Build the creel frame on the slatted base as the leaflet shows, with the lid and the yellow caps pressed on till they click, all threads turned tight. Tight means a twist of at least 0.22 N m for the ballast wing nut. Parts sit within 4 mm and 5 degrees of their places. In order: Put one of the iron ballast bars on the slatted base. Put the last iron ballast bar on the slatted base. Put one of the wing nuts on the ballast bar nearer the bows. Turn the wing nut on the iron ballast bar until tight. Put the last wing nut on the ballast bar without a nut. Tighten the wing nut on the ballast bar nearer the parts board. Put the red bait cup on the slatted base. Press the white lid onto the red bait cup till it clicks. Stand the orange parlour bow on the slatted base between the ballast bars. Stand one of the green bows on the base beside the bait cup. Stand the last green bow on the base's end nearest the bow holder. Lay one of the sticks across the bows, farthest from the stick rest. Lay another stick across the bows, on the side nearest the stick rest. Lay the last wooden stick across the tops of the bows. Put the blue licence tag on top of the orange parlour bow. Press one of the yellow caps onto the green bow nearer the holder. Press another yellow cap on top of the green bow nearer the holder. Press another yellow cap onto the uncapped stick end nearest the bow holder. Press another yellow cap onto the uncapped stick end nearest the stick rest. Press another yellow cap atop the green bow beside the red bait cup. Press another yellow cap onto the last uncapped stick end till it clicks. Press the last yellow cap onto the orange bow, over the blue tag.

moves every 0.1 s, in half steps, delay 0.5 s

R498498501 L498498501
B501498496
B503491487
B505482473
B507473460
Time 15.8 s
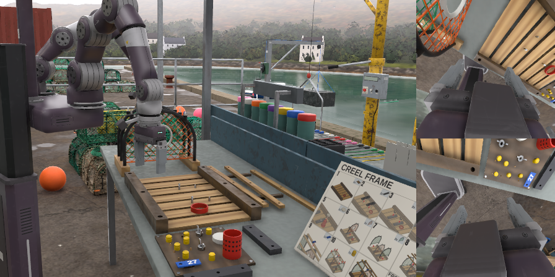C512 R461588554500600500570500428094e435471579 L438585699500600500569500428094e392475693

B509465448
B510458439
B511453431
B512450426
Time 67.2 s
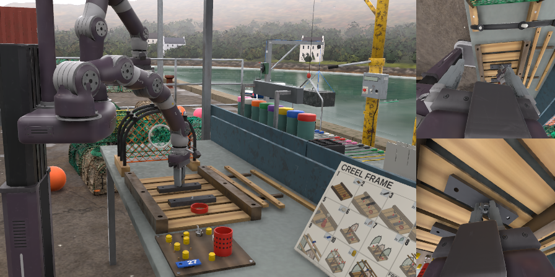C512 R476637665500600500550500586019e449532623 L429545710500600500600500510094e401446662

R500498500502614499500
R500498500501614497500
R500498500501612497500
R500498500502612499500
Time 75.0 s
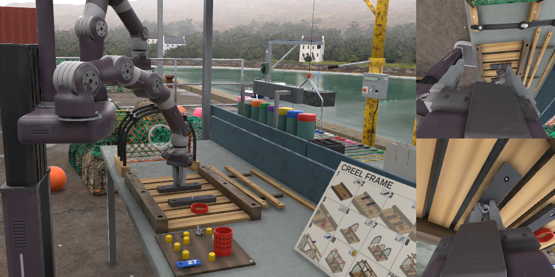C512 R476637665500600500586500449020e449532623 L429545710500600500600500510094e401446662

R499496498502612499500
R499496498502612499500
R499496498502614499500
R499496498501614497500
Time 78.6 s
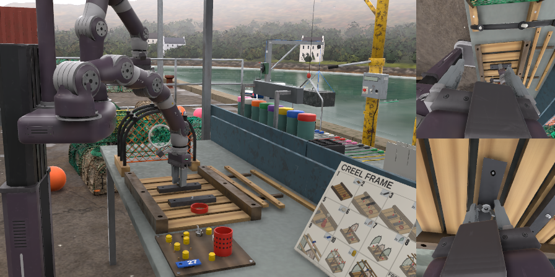C512 R476637665501600500573500431024e449531623 L429545710500600500600500510094e401446662

R500498500500544500500
R500498500499548498500
R500498500499550498500
R500498500502548499500
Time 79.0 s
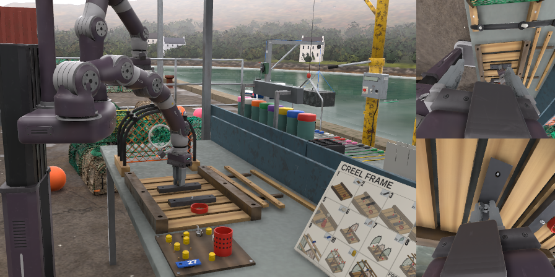C512 R476637665500600500576500435020e449531623 L429545710500600500600500510094e401446662

R500498500502548499500
R499498498502548499500
R499498498502548499500
R499498498500548500500
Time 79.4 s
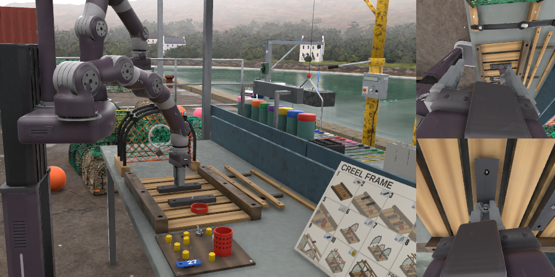C512 R476637665500600500551500414020e449532623 L429545710500600500600500510094e401446662

R499498498500548500500
R499498498500546500500
R499498498500546500500
R499498498500548500500
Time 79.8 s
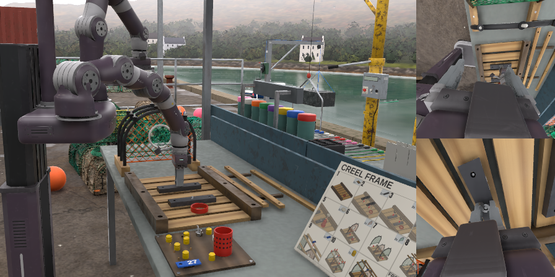C512 R476637665500600500519500402020e449532623 L429545710500600500600500510094e401446662

R499498498500548500500
R499498498500548500500
R499498498500548500500
R499498498501548497500
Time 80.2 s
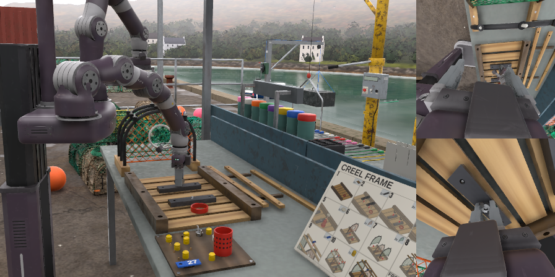C512 R476637665500600500483500401020e449532623 L429545710500600500600500510094e401446662

R497498499501538497500
R499498498500484500500
hold
hold
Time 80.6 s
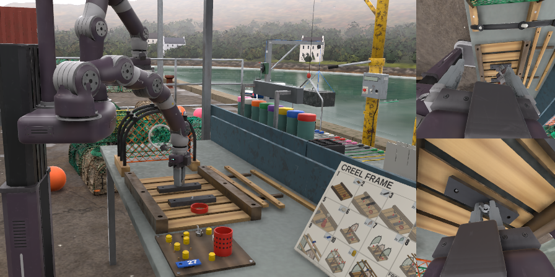C512 R476637665500600500452500413020e449532623 L429545710500600500600500510094e401446662

hold
hold
R497498499500498500535
hold
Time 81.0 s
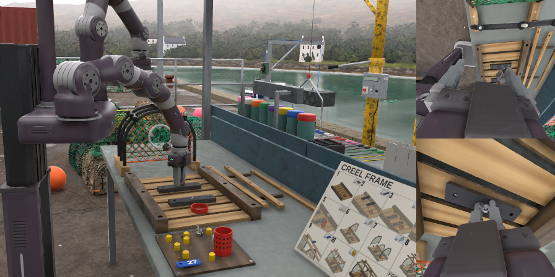C512 R476637665500600500446500416020e449532623 L429545710500600500600500510094e401446662

hold
hold
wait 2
R499470498
R500442494500498500475
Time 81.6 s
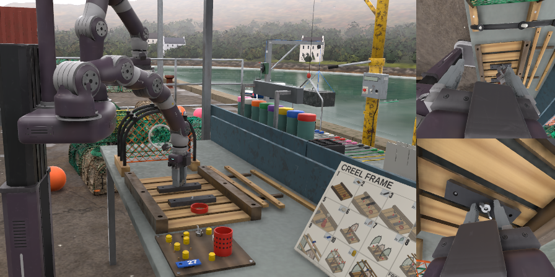C512 R476637665500600500447500415052e449532623 L429545710500600500600500510094e401446662

R503436473500490500500
R508450449500478500500
R515472427500460500500
R519492413500444500500
R518502407498438501500
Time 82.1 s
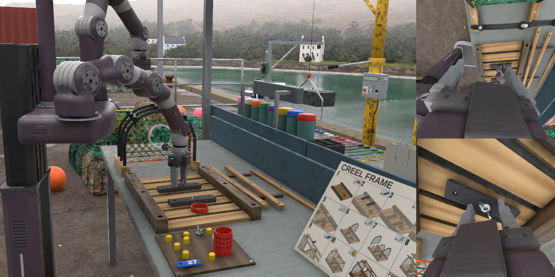C512 R476635665500600500447500415054e449530623 L429545710500600500600500510094e401446662

R518504405498438501500
R518504405500436500500
R518502405500436500500
R518502407498438501500
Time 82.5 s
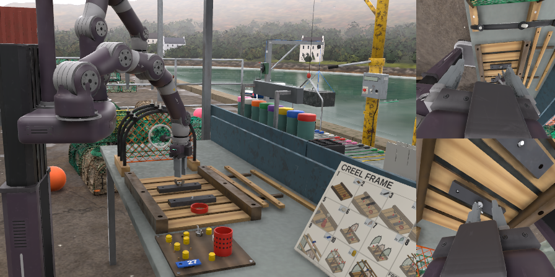C512 R478625656501600501462501408029e451515619 L429545710500600500600500510094e401446662

R518504407498438501500
R518504407500436500500
R518502407499436498500
R518502407499438498500
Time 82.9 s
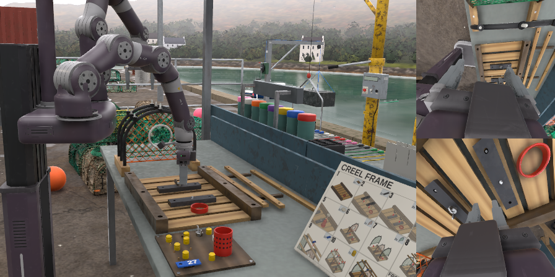C512 R482626637500600501508501400029e458509610 L429545710500600500600500510094e401446662

R518502407499438498500
R518504405498436501500
R518504407498436501500
R518504407499438498500
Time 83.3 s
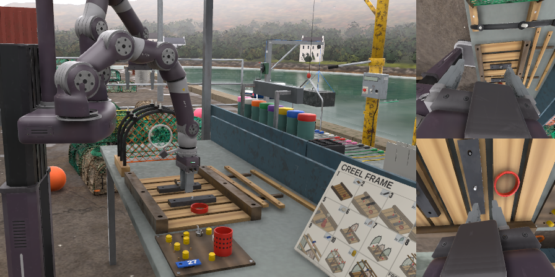C512 R486627617500600501552501415029e464506600 L429545710500600500600500510094e401446662

R518504407499438498500
R517504407499438498500
R517504409500438500500
R516502418498444501500
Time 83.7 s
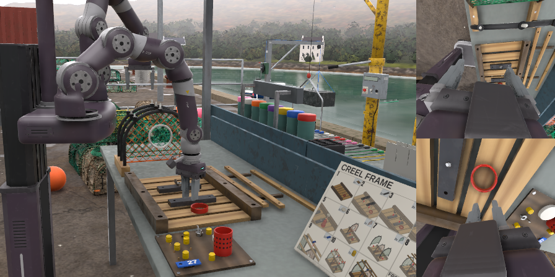C512 R490628597500600501585501447029e470505587 L429545710500600500600500510094e401446662

R514502430497452499500
R511502445499464498500
R508502463499476498500
R504500480497488499500
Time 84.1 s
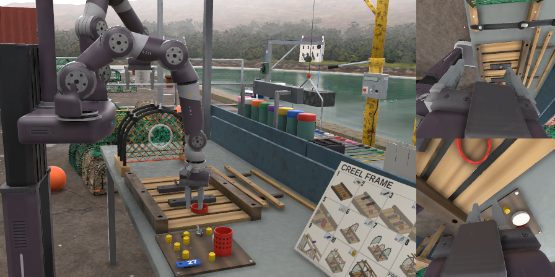C512 R494629578500600501600500491029e475505573 L429545710500600500600500510094e401446662

hold
R497498499500500500500
hold
hold
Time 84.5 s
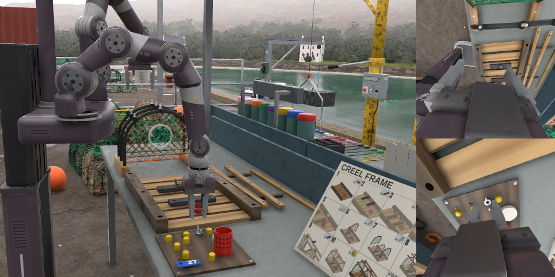C512 R498630563500600501596500527029e477506561 L429545710500600500600500510094e401446662

R500518500500498500500
R502538499
R499550498
R499550498
